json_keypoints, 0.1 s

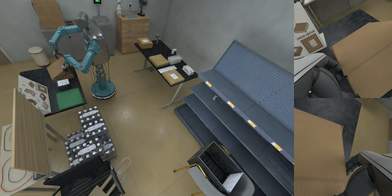R 459 -130 930, -51 17 -84, 75 -40 -53, 68, tips 15 6 125, 19 90 125, 4 87 125. L 419 120 914, -28 -28 -92, -94 -11 32, 40, tips 15 -19 124, 20 -73 125, 4 -74 125. Base. Camera 312 1677 2104, -42 -46 -78, -85 50 16
{"right": {"points": [520.2, -150.4, 1031.0, 426.5, -112.6, 952.8, 492.2, -147.2, 906.4], "thumb": [14.9, 6.2, 124.6], "index": [19.0, 90.4, 124.9], "middle": [4.0, 87.2, 125.3]}, "left": {"points": [452.8, 153.8, 1024.3, 391.3, 117.1, 923.6, 447.7, 123.6, 904.5], "thumb": [15.4, -18.8, 124.0], "index": [19.8, -73.2, 125.4], "middle": [4.3, -74.3, 124.9]}, "base": [0.0, 0.0, 0.000]}

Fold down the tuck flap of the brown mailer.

{"right": {"points": [515.8, -136.2, 1030.9, 428.4, -100.6, 947.8, 485.3, -130.1, 909.1], "thumb": [15.2, 6.7, 124.7], "index": [21.0, 86.4, 125.9], "middle": [3.6, 87.6, 125.2]}, "left": {"points": [454.3, 139.6, 1025.2, 392.2, 102.9, 924.7, 449.3, 109.0, 905.4], "thumb": [15.3, -18.9, 124.0], "index": [21.2, -74.2, 125.6]}}
